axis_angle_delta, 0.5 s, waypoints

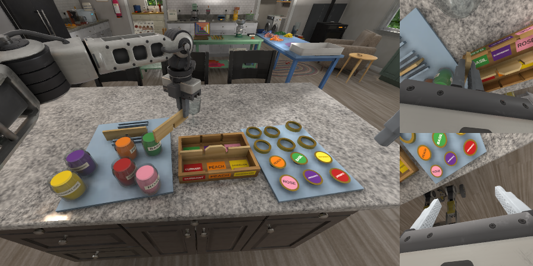R 357 -330 248, 0 0 -100, 0 -100 0, 110. L 543 135 131, 0 0 -100, -41 -91 0, 8. Base. Head 9 42. Camera 123 13 426, 74 12 -67, 15 -99 0

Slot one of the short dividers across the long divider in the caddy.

right position: 0.0 0.0 0.0
left position: -1.0 -12.3 -1.7; rotation: -0.01 0.00 1.00 33.3; gripper: 0.0
base: 0.0 0.0 0.0
head: 0.1 0.0
